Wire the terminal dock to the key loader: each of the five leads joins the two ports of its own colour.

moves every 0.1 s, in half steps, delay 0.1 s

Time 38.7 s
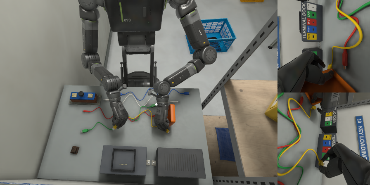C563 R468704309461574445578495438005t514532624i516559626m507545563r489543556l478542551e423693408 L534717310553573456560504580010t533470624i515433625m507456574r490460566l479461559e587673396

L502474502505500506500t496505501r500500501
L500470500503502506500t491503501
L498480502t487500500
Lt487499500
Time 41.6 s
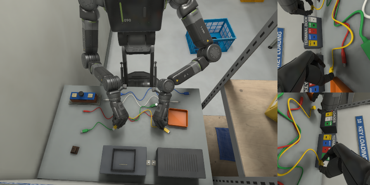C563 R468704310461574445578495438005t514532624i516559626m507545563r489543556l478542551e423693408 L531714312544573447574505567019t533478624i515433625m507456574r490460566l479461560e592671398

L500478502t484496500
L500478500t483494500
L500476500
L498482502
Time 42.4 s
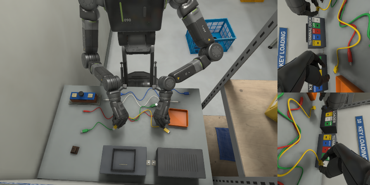C563 R468704310461574445578495438005t513532624i517558626m507545563r489543556l478542551e423693408 L532709312544573448573505568013t515473625i515433625m507456574r490460566l479461560e594668396

Rt504514496i501486495 L498500502
hold
Li500499500
L498500500500492500500
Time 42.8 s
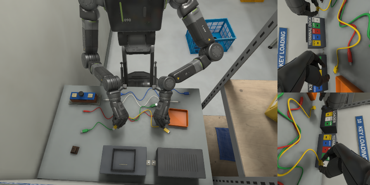C563 R468704310461574445578495438005t514532624i516558626m507545563r489543556l478542551e423693408 L532709312544573448573505568013t515473625i515433625m507456574r490460566l479461560e594668396

L496504498500480500500
L495510494500470500500
L493512491500462500500
L495514490500460500500
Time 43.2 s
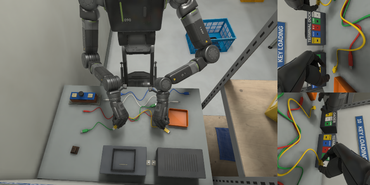C563 R468704310461574445578495438005t515532624i516558626m507545563r489543556l478542551e423693408 L532711311552573456561504579014t515473625i515432625m507456574r490460566l479461560e587672395

L493514491500458500500
L495514492500460498500
L495512492500462498500
L497514494500472498500
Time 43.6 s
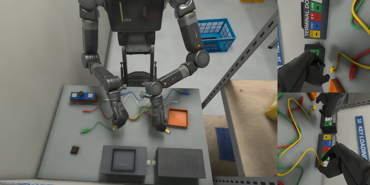C563 R468704309461574445578495438005t515532624i516558626m507545563r489543556l478542551e423693408 L531714309562573472538504592014t515473625i515432625m507456574r490460566l479461560e575676391

L498520496500482500500
L500526500
L500528502e492504501
L500522496498498500500e492500497
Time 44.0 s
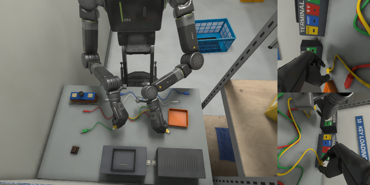C563 R468704309461574445578495438005t515532624i516558626m507545563r489543556l478542551e423693409 L531719309564573477530504595014t515473625i515432625m507456574r490460566l479461560e570678391

L499514488498496500500
L498506482500494500500
L498502478500492500500t500500499
L500500482
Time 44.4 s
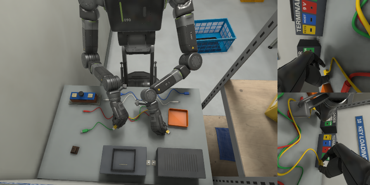C563 R468704310461574445578495438005t515532624i516558626m507545563r489543556l478542551e423693409 L530721306565573479526504596015t513475625i515432625m507456574r490460566l479461560e566677389

Lt502499499
Lt503498500
L500498502
Lt503497500
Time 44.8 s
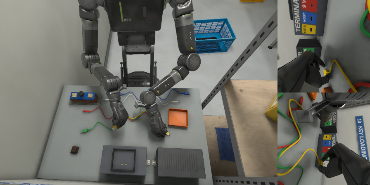C563 R468704310461574445578495438005t515532624i516558626m507545563r489543556l478542551e423693408 L531721305565573480525504597016t514475624i515432625m507456574r490460566l479461560e565677389

Lt503497500
L504500504500502500500
L508500501500508500500t504497500
L510500497500516500500
L507500493498524500500
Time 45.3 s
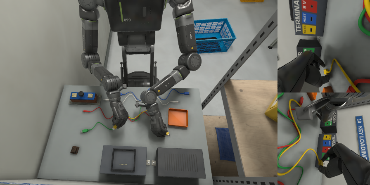C563 R467704310461574445578495438005t515532624i516558626m507545563r489543556l478542551e423693409 L531721305564573477530504595015t515474624i515432625m507456574r490460566l479461560e568677389

L501500492498534500500
L493502493500540500500
L487502495500542500500
Rt502514496 L487500495498538500500
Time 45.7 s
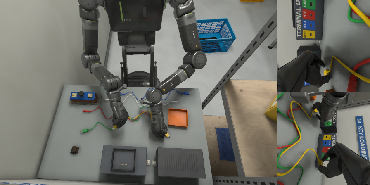C563 R468704310461574445578495438005t515532624i516558626m507545563r489543556l478542551e423693408 L530721303557573463551504586016t514475625i515432625m507456574r490460566l479461560e575675391

L492500497498526502500t504496499
hold
L498500500t504495499
L498500500500500500500
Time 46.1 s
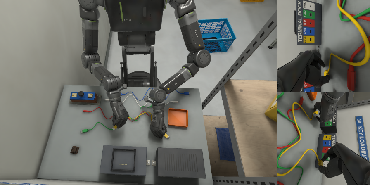C563 R468704310461574445578495438005t514532624i516558626m507545563r489543556l478542551e423693408 L529721302552573456560504580015t514475624i515432625m507456574r490460566l479461560e578674391

hold
Lt504495499
hold
L502500502498502500500
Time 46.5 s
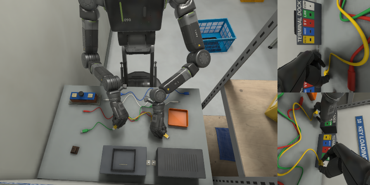C563 R468704310461574445578495438005t514532624i516558626m507545563r489543556l478542551e423693408 L529721302553573457560504580014t515474624i515432625m507456574r490460566l479461560e578674391

L508500501498504500500
L512502501500508502500t504496500
L516506496500512502500
L514506495500510500500
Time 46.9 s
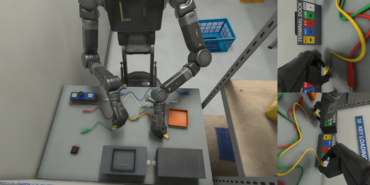C563 R468704310461574445578495438005t514532624i516558626m507545563r489543556l478542551e423693408 L530721302550573454564505577011t516471624i515432625m507456574r490460566l479461560e581674392

L510508495498506500500t503500501
hold
Lt502501501
Lt503502500
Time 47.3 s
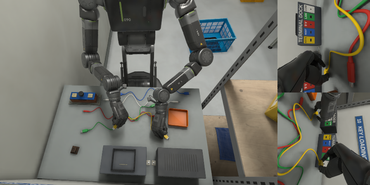C563 R468704310461574445578495438005t514532624i516558626m507545563r489543556l478542551e423693408 L530721301549573452566505575011t515470624i515432625m507456574r490460566l479461560e582673392

L506506501t503503500
L506502501t504504501
L506492501
L506482501t504505501
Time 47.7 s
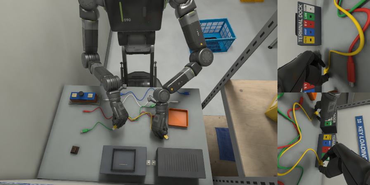C563 R468704310461574445578495438005t514532624i516558626m507545563r489543556l478542551e423693408 L530721301549573452566505575011t516470624i515432625m507456574r490460566l479461560e582673392

L504474502500500500500t503506501e511484493
L500474502t499502500
Lt497500500
hold
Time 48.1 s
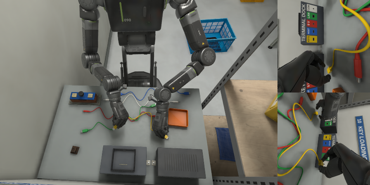C563 R468704309461574445578495438005t514532624i516558626m507545563r489543556l478542551e423693408 L531717301549573452566505575016t517475625i515432625m507456574r490460566l479461560e584671391

Lt498499499
hold
L500498500500502500500t499499500
L500498500500508500500
L500500500500516500500
L502506500502518498500
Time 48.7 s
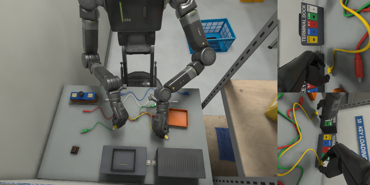C563 R468704309461574445578495438005t514532624i516558626m507545563r489543556l478542551e423693409 L531717301547573451568505573014t515474624i515432625m507456574r490460566l479461560e585670392

L502512500502516498500
L500518500500510500500
L498520502
L498516502
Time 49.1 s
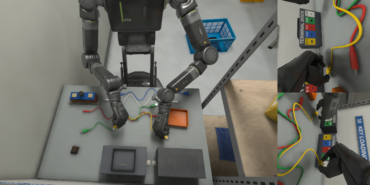C563 R468704309461574445578495438005t514532624i516558626m507545563r489543556l478542551e423693409 L531720300543573447575504566014t515474625i515432625m507456574r490460566l479461560e586670392

L500506502
hold
Lt502500500
Lt503500500
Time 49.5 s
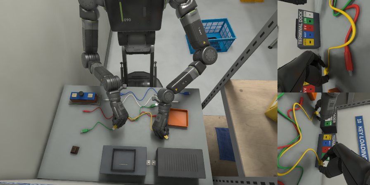C563 R468704310461574445578495438005t514532624i516558626m507545563r489543556l478542551e423693408 L531721300543573447575504566014t513474624i515432625m507456574r490460566l479461560e586670392

Lt502495500i500504500
L502500500
L500498500i500504500
L500498500500500500500t502494500i500504500
Lt502494500i500504500
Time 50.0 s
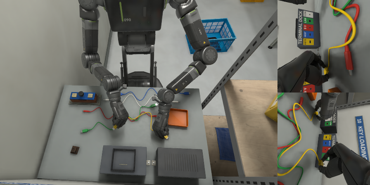C563 R468704310461574445578495438005t514532624i516558626m507545563r489543556l478542551e423693408 L531721300543573447575504566009t513471625i515436625m507456574r490460566l479461560e586670392

Lt502494500i501504500
Lt502493499i501504500
Lt502496499i500501500
Lt502492498i500505498m500500499r500500499l500500499
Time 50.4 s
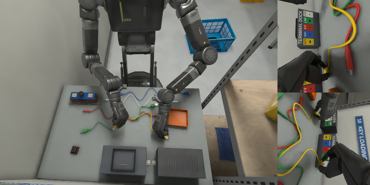C563 R468704309461574445578495438005t514532624i516558626m507545563r489543556l478542551e423693408 L531721300543573447575504566005t513468625i516439626m507456574r490460566l479461560e586670392

Lt502489496i501510496m500500497r500500497l500500497
L500496502t503487496i502513496l501500497
L500488502t503489497i502510497m500500497r500500497
L500480502t502493498i501506498m500500497r500500497l501499498
